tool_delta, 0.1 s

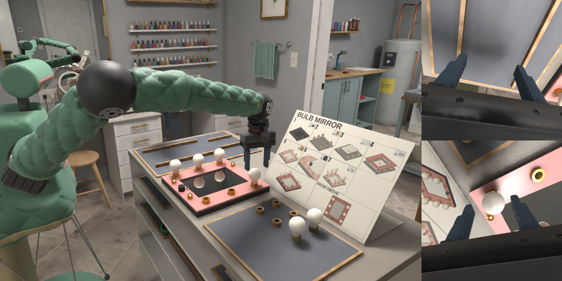R 151 439 937, 0 100 0, -95 0 -32, 60. L -188 420 1298, 0 100 0, 53 0 -85, 78. Base. Camera 552, -1 35 94, 100 2 0

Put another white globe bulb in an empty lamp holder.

R523501494500500482500 L500500500 B500500500
